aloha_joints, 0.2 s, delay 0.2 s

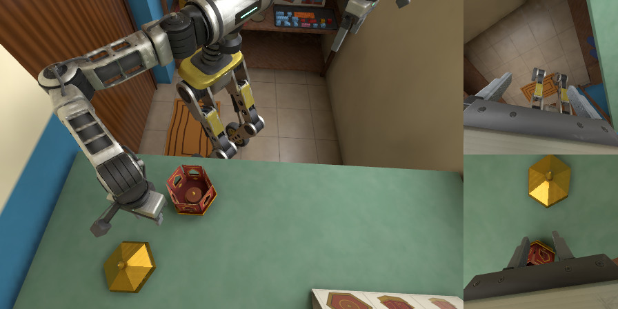R joints 93 103 -89 98 -97 88 -120, 306 -589 160, 9 -13 -99, -90 -43 -2, 45. L joints 123 47 -96 113 -63 98 -114, 364 174 307, 0 0 -100, 0 -100 0, 110. Torso joints 386. Base. Camera 531 -546 745, -29 36 -89, 73 68 3
[2.139, 0.822, -1.671, 1.964, -1.093, 1.714, -1.984, 1.00, 1.615, 1.795, -1.554, 1.709, -1.696, 1.533, -2.096, 0.41, 0.386, 0.000, 0.000, 0.000]

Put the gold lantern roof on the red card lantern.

[2.136, 0.823, -1.673, 1.968, -1.096, 1.710, -1.982, 1.00, 1.646, 1.766, -1.649, 1.404, -1.726, 1.330, -2.550, 0.41, 0.388, 0.000, 0.000, 0.000]
